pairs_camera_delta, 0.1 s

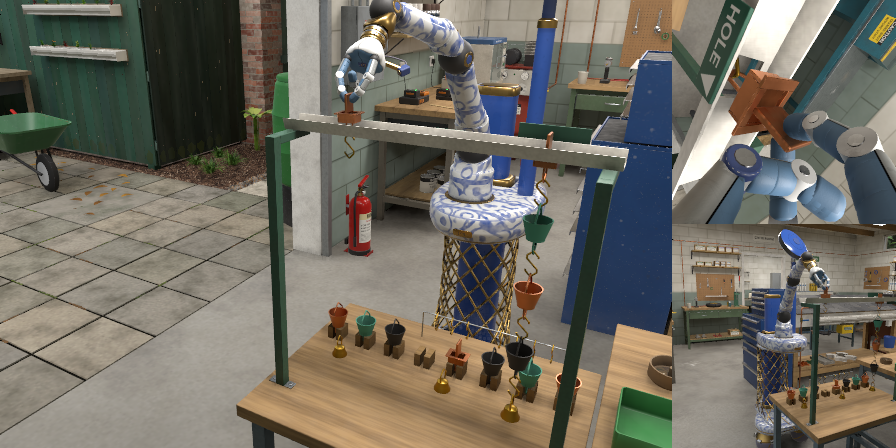R 32 -274 1212, -33 88 -34, -35 -44 -83, 14, tips 0 28 101, 9 3 147, -7 3 146. Base. Camera 910, 0 -93 -37

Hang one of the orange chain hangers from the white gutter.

position x=-1 y=+4 z=+3 rotation rx=-1.5 ry=+0.4 rz=-2.3 grip=+10 thumb thumb_x=+0 thumb_y=+0 thumb_z=+1 index index_x=-24 index_y=-3 index_z=-14 middle middle_x=+24 middle_y=-2 middle_z=-14
